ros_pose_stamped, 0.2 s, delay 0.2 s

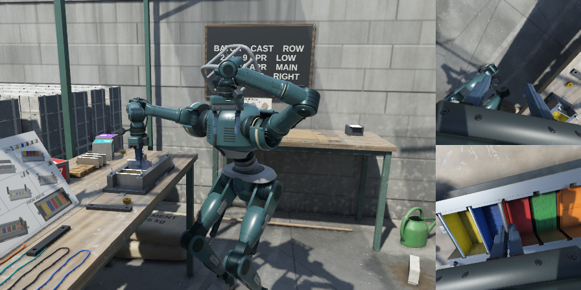R 445 -188 85, -1 2 -100, -84 -54 0, 5. L 401 267 277, 0 0 -100, 79 -62 0, 64. Base. Camera 1289 1005 475, -74 -64 -21, -66 75 2
right_pose: {position: {x: 0.4450, y: -0.1883, z: 0.0850}, orientation: {x: -0.877, y: 0.481, z: 0.008, w: 0.005}}
right_gripper: {position: 0.0055}
left_pose: {position: {x: 0.4014, y: 0.2671, z: 0.2775}, orientation: {x: 0.900, y: 0.436, z: -0.003, w: 0.001}}
left_gripper: {position: 0.0638}
base: {forward: 0.0000, left: 0.0000, turn_left: 0.000}

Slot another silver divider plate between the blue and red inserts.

right_pose: {position: {x: 0.4448, y: -0.1880, z: 0.0757}, orientation: {x: -0.877, y: 0.480, z: 0.008, w: 0.006}}
right_gripper: {position: 0.0005}
left_pose: {position: {x: 0.4016, y: 0.2670, z: 0.2773}, orientation: {x: 0.900, y: 0.436, z: -0.003, w: 0.001}}
base: {forward: 0.0000, left: 0.0001, turn_left: 0.000}
